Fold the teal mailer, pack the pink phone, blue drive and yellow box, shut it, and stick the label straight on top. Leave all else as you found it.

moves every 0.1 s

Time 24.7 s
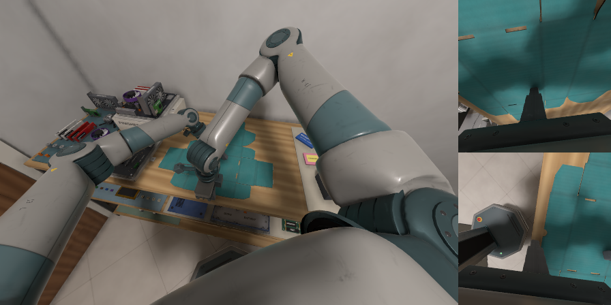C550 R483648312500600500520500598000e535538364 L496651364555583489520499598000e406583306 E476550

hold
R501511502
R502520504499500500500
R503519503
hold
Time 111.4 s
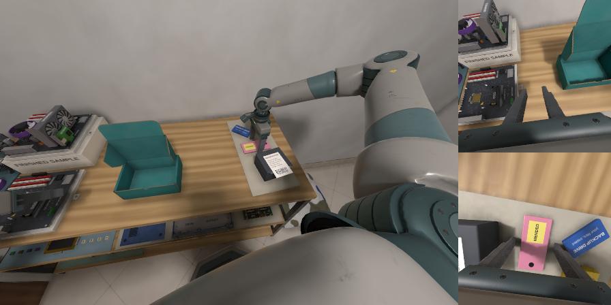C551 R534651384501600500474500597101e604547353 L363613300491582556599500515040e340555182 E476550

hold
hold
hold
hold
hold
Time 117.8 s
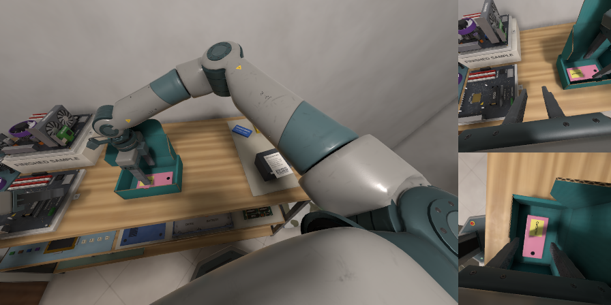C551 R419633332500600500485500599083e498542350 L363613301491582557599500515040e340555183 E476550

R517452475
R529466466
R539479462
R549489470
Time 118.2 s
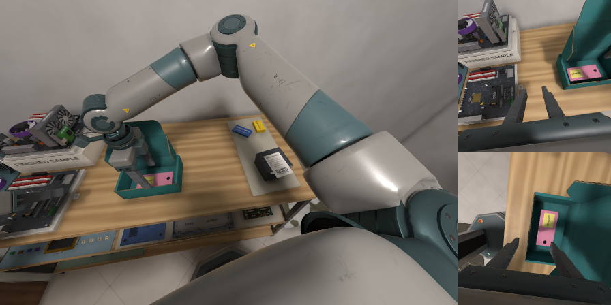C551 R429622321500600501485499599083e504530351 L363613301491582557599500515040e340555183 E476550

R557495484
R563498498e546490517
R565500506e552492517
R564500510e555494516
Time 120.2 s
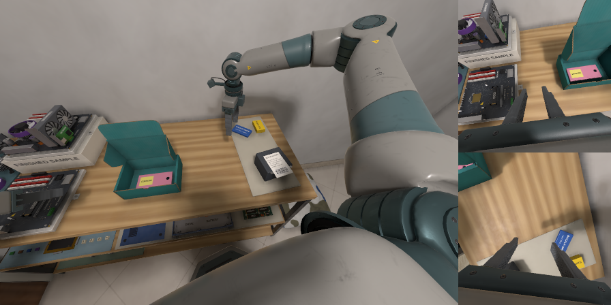C551 R504621389499600500534501594088e581531360 L363613300491582556599500515040e340555182 E476550

R530499555500515500500
R530502555500514500500
R529506554501513500500e495509503
R525518545501509499500
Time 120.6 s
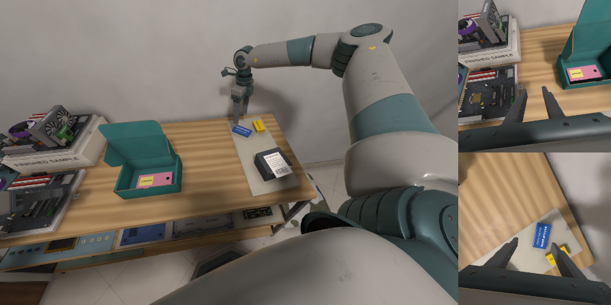C551 R515623409499600499550501587088e582535360 L363613300491582556599500515040e340555182 E476550

R517535530
R509539515
R503526506
R501509501
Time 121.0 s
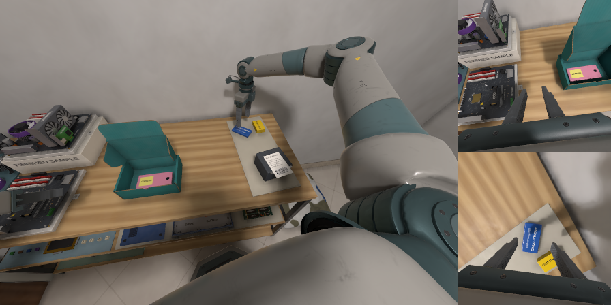C551 R518634415500600499552501586088e580542361 L363613300491582556599500515040e340555182 E476550

hold
hold
hold
hold
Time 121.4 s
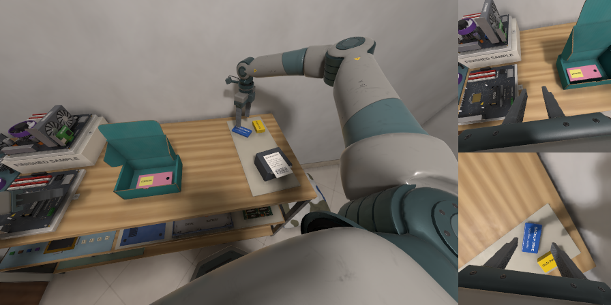C551 R518634415500600500552500586088e580542362 L363613300491582557599500515040e340555182 E476550

R500513495
R500527490
R500534490
R500531495501500501500
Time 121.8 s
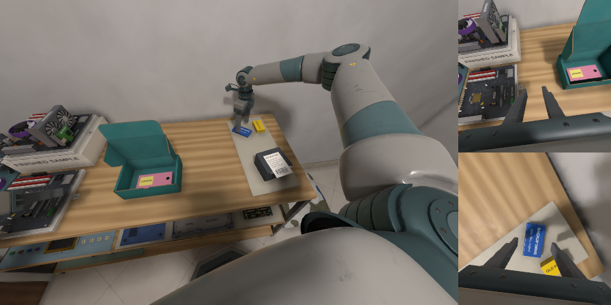C551 R518643413500600500552500586088e580545362 L363613300491582556599500515040e340555182 E476550

R500526498
R501522499
R501513499
R501505499
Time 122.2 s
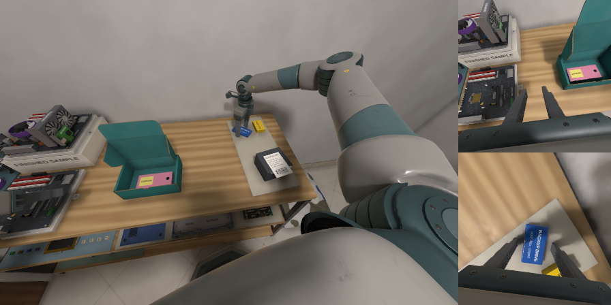C551 R518651413499600500552500586088e579550362 L363613300491582556599500515040e340555182 E476550

hold
R501499499500500500467
hold
hold
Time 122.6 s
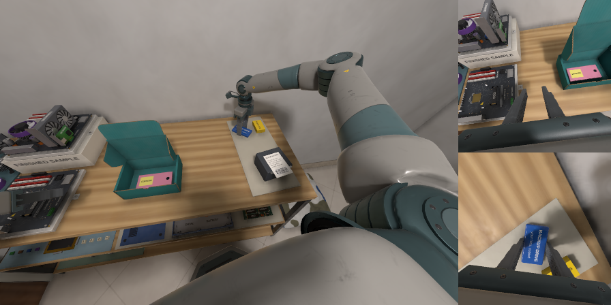C551 R518651413499600500552500586057e579550362 L363613300491582556599500515040e340555182 E476550

hold
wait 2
R500476499e499486500
R500453499
R500434498
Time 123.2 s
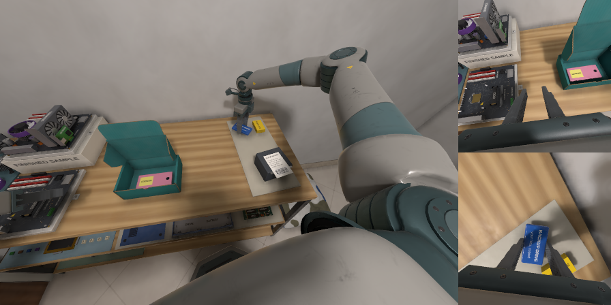C551 R518644413499600500552500586058e580546362 L363613300491582556599500515040e340555182 E476550

R498435492500499500500
R491446477500497500500
R483462461500495500500
R478479449500492499500e502481496
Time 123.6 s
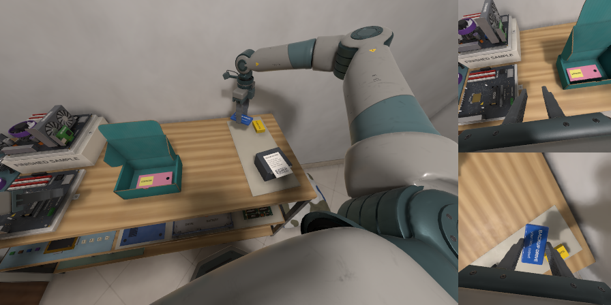C551 R514624406499600501549500587058e584535360 L363613300491582556599500515040e340555182 E476550

R475490443499489500500e498486498
R473497440499487500500
R473500439499487500500
R472500439499487500500
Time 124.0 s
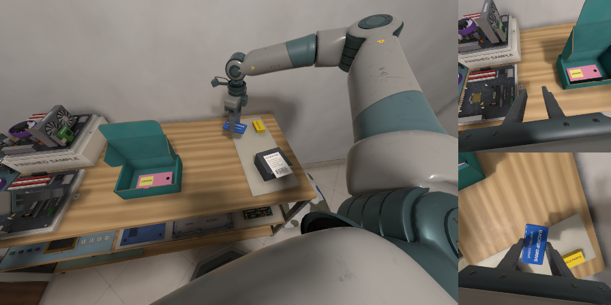C551 R505622385500600501536499593058e583531359 L363613300491582556599500515040e340555182 E476550

R472500438499487500500
R472499438499487500500e476494505
R473499439499487500500e472493505
R473499439499487500500e468492505
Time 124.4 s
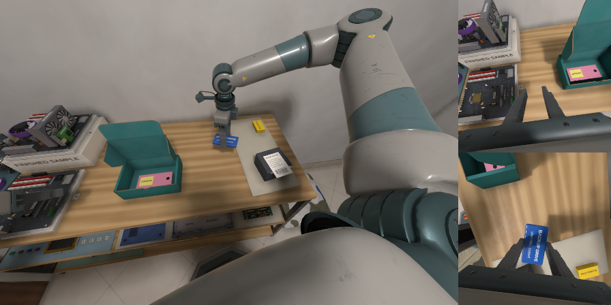C551 R495622363500600501520499598058e576528361 L363613300491582556599500515040e340555182 E476550

R474500439499487500500e465494505
R473499440500487500500e459493504
R473499440499487500500e454495503
R469499442499487500500e448496502
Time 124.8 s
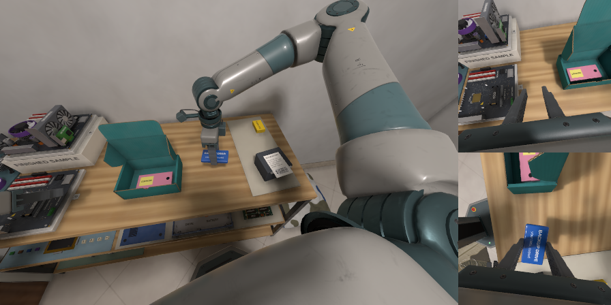C551 R484622341500600501503499600058e561525362 L363613300491582556599500515040e340555182 E476550

R464500447499487501500e444498500
R455501458499488501500e437500497
R446501470499489501500
R440502481500493500500
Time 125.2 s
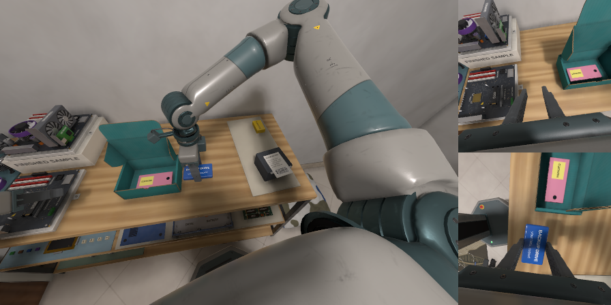C551 R468622325500600500488500599058e539525361 L363613301491582556599500515040e340555183 E476550

R437502487
R436502490
R436502492e443510483
R436503495e446511481
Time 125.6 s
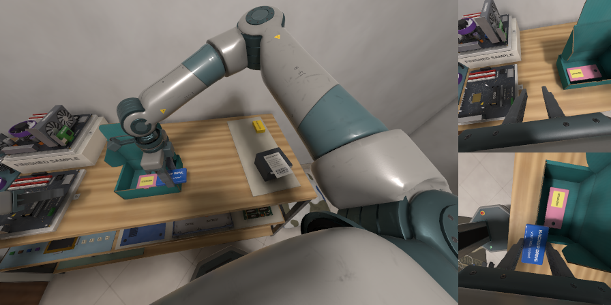C551 R445624321501600500485500599058e516528356 L363613301491582556599500515040e340555183 E476550

R438504499e449514480
R446506511e461516484
R456508524
R470509533
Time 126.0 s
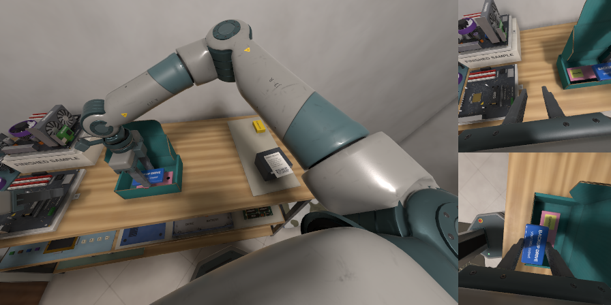C551 R424626323501600500485500599058e501533350 L363613301491582556599500515040e341555183 E476550

R480508535
R490505525
hold
hold
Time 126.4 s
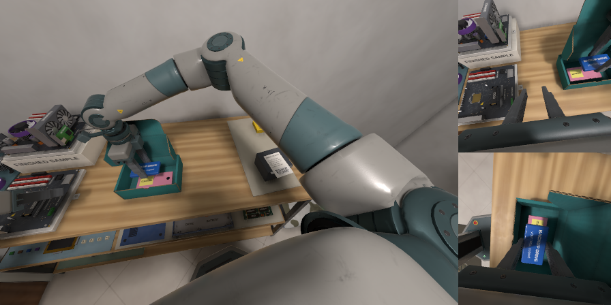C551 R418628332501600500485500599058e498537349 L363613300491582556599500515040e340555183 E476550

hold
hold
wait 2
R502499500
R503499500
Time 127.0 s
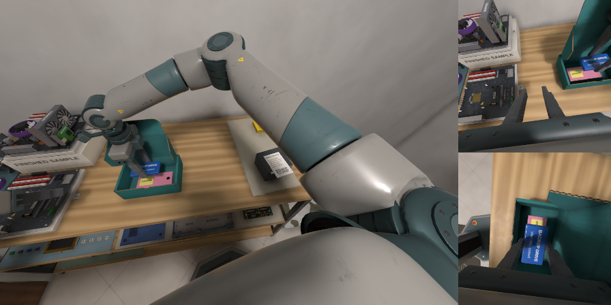C551 R418628333500600501485499599058e498537349 L363613301491582556599500515040e340555183 E476550

hold
hold
hold
R501511500
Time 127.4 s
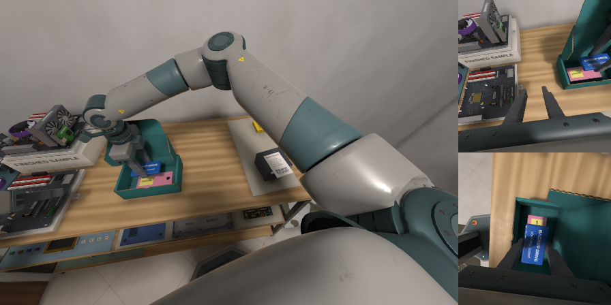C551 R419629333500600501485499599058e499537350 L363613301491582556599500515040e340555183 E476550

R501525500499500501500
R501535500
R501535500
R501531499
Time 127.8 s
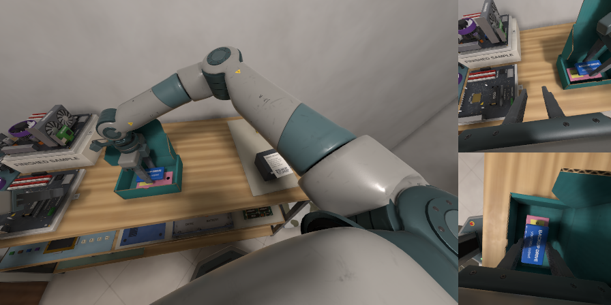C551 R419641333500600500485500599058e498544350 L363613301491582556599500515040e340555183 E476550

R501526499
R501520499
R501515499
hold
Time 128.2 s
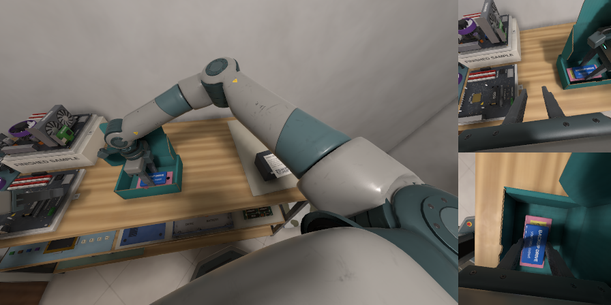C551 R419649333500600500485500599058e497550350 L363613301491582556599500515040e340555183 E476550

R501503500
hold
hold
hold
R502499500500500500512
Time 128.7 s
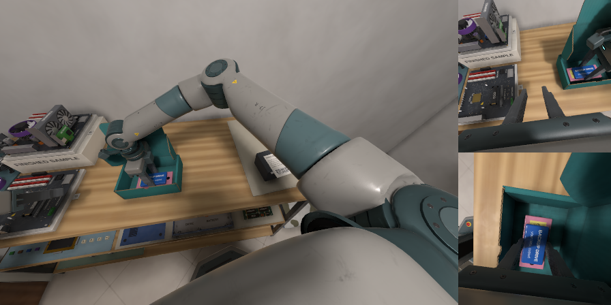C551 R418649333500600500485500599058e497551350 L363613301491582557599500515040e340555183 E476550

hold
hold
R501499499
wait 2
R501487499
R501465500
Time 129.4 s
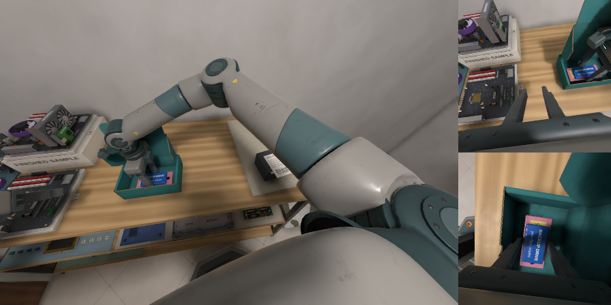C551 R419647333500600500485500599070e497550350 L363613301491582556599500515040e340555183 E476550

R503445498
R506437493e507459500
R513444482
R522458469
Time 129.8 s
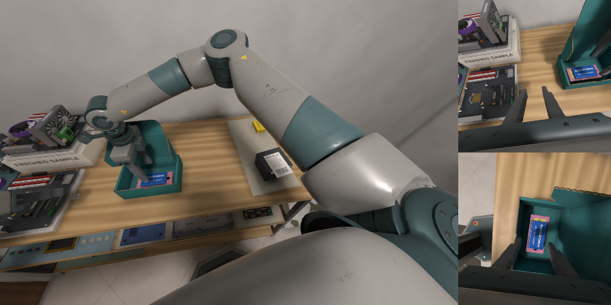C551 R421626329499600500485500599070e500536350 L363613301491582557599500515040e340555183 E476550

R535474462
R547485465
R556493478
R562497492
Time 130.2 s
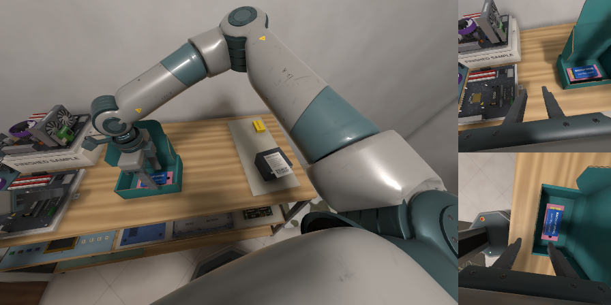C551 R438621319499600501485499599070e509527353 L363613301491582557599500515040e340555183 E476550

R564499503
R565500509e555494517
R564500513499500499500e558495515
R563500517e559497512
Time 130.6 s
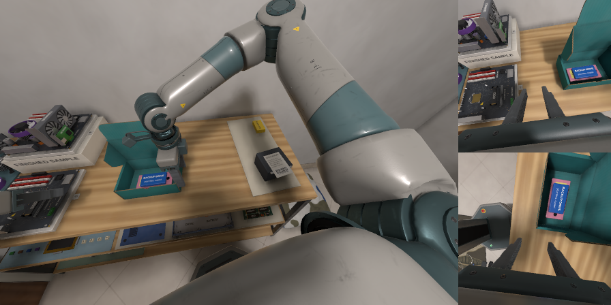C551 R460621322499600500485500599070e529524359 L363613301491582557599500515040e340555183 E476550

R559500525e562500510
R553500535e562503507
R547500543500500499510e562506505
R543500547e557506501
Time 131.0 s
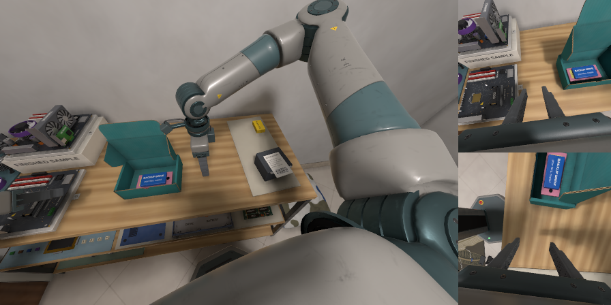C551 R479621335499600499485500599080e552525362 L363613301491582557599500515040e340555182 E476550

R539500547500504499500e552506499
R534500543500512499500e543504497
R530500539500519500500
R529500536500522500500
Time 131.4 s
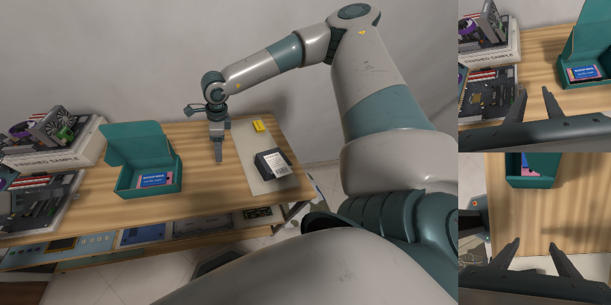C551 R491621351499600499501501600080e570527361 L363613300491582557599500515040e340555182 E476550

R529499536501522500500
R528499536501522499500
R528500536501522499500
R528500536500522500500e523503494
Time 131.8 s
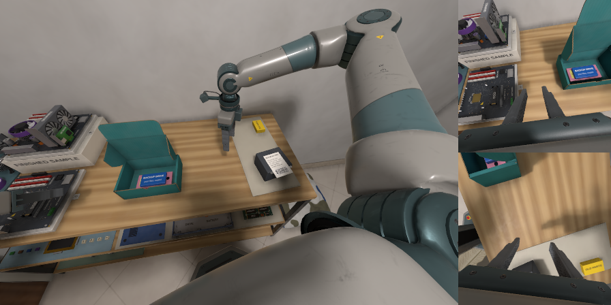C551 R501621365500600499529501596080e581529359 L363613300491582557599500515040e340555182 E476550

R529500536500522500500
R529499536501522500500
R529499536501522500500
R528499536501523500500
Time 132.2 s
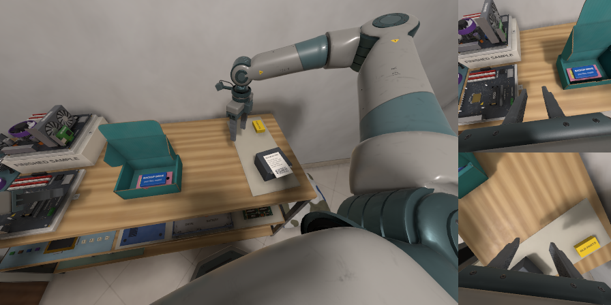C551 R511621378499600499554501584080e590530357 L363613300491582557599500515040e340555182 E476550

R528500536500523500500
R528500536500522499500e509502497
R528500536500522499500e507500497
R528499536501522499500
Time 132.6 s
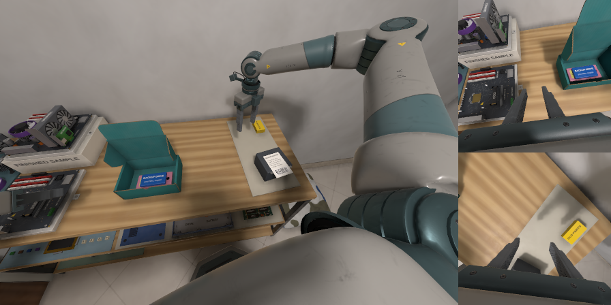C551 R521622392500600499576501565080e594531355 L363613300491582556599500515040e340555182 E476550

R528499536501522500500
R528499535501522500500
R528500536501522500500
R528500536501522500500
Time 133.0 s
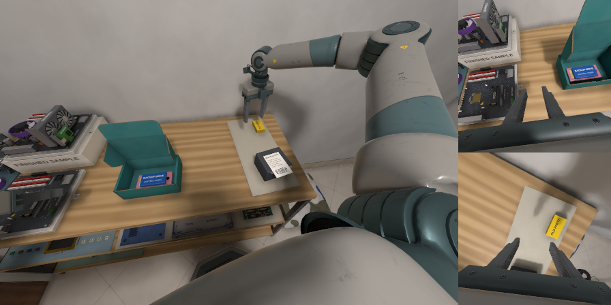C551 R531621405499600499591501541080e597533354 L363613300491582556599500515040e340555182 E476550

R529501537501520500500
R530505539500517499500
R527517534500512499500
R519535525e488520508
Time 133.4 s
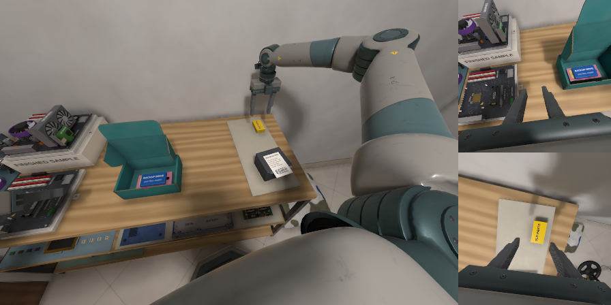C551 R541625418499600499598501522080e595537356 L363613300491582556599500515040e340555182 E476550

R511540513501502500500e491518506
R505526505e493512505
hold
R501500499
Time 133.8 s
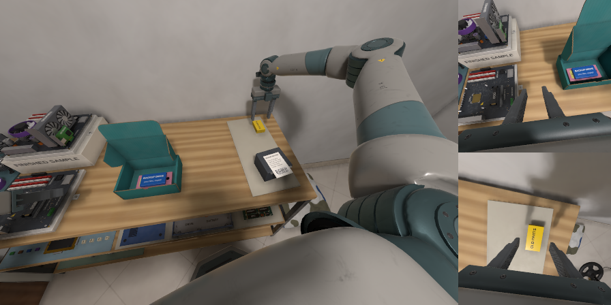C551 R543634421500600499598501521080e593541357 L363613300491582556599500515040e340555182 E476550

hold
hold
hold
R500499499
R499499498
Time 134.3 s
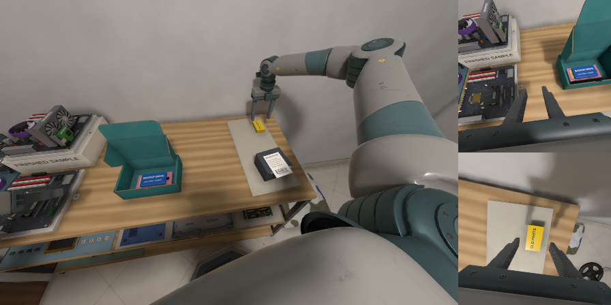C551 R543635421500600500598501521080e594541357 L363613300491582556599500515040e340555182 E476550

hold
hold
hold
R500514499
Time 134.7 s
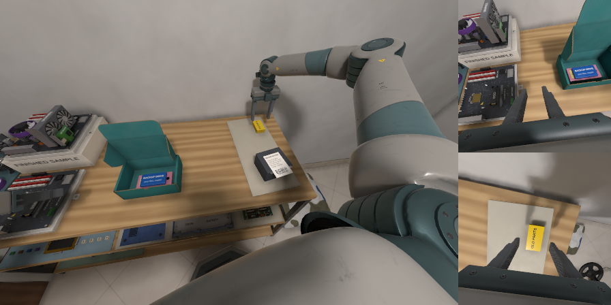C551 R542635421499600500598501521080e594541357 L363613300491582556599500515040e340555182 E476550

R500528500501500499500
R500535499
R501531500
R501525499
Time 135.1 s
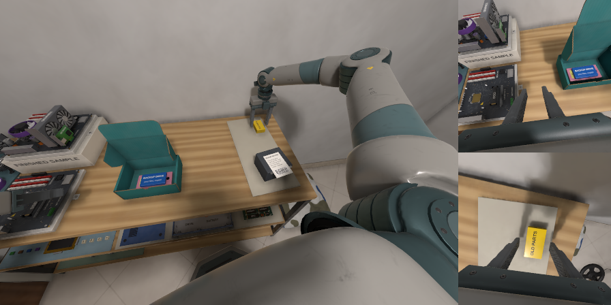C551 R542647421501600500598499521080e592547358 L363613300491582556599500515040e340555182 E476550

R501520499
R500512499
R500505499
hold
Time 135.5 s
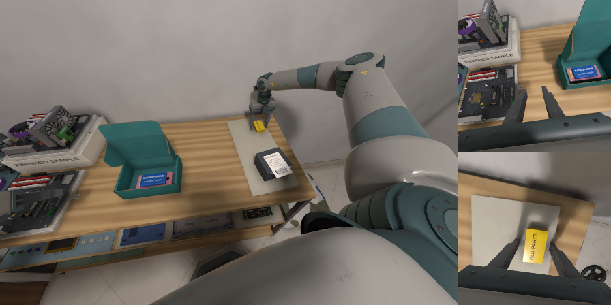C551 R542651421500600500598499521080e591550359 L363613300491582556599500515040e340555182 E476550

hold
R501499499500500500467
hold
hold
R500499499
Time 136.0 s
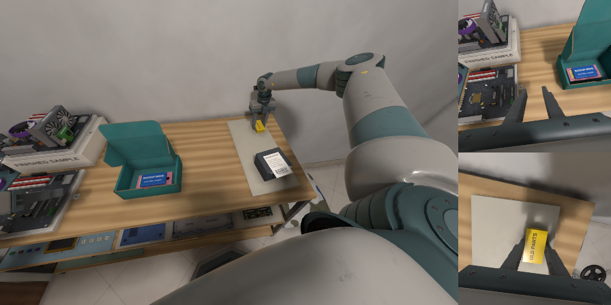C551 R542651421501600500598499521049e591550359 L363613300491582556599500515040e340555182 E476550

hold
hold
R500476499
R500453499
R499436497e507468495
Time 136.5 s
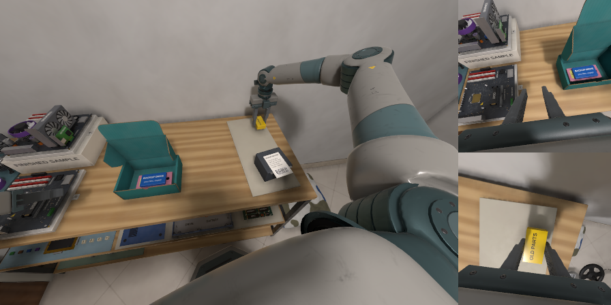C551 R542641421500600501598499521049e592546358 L363613300491582556599500515040e340555182 E476550

R497436493e507467493
R488446481500498500500
R479460468499496500500
R472477457499489500500
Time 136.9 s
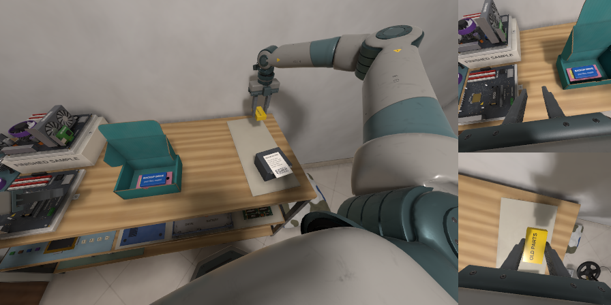C551 R537623413500600501597499525049e596535355 L363613300491582556599500515040e340555182 E476550

R469490453499483500500
R468497451499479500500
R468499451499478501500e495494501
R468499451499477501500
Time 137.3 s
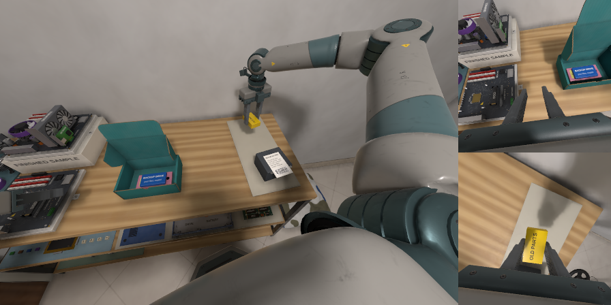C551 R525621396500600500587500549049e597532354 L363613300491582556599500515040e340555182 E476550

R468499451499477501500
R468500451499477500500
R468499451499478500500
R468499451499478500500e479494507
